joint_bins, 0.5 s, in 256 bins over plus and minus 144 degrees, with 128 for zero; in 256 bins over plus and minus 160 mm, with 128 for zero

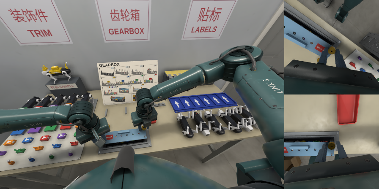R joints 99 22 -116 114 -92 66 -101, 359 -55 81, 0 0 -100, 20 -98 0, 31. L joints 80 48 -98 130 -105 83 105, 323 152 82, 0 0 -100, -36 93 0, 23. Torso joints 400. Base. Head -8 42. Camera 112 -12 535, 74 -10 -67, -14 -99 0

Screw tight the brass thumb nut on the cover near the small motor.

128 128 128 128 128 128 93 1 131 128 125 128 128 126 72 0 128 128 128 128 128 128
